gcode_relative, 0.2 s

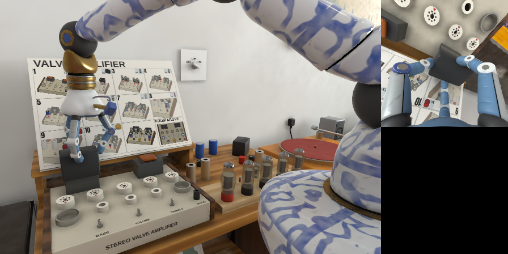R 512 403 950, 3 3 -100, -1 100 3, 51, tips 0 -30 145, 30 18 146, -30 18 146. Base. Camera -84 456 1151, 84 -48 -25, -49 -87 1

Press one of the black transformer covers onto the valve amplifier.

G91 G1 X0.2 Y0.4 Z-0.8 A0.0 B0.0 C0.0 S36.4
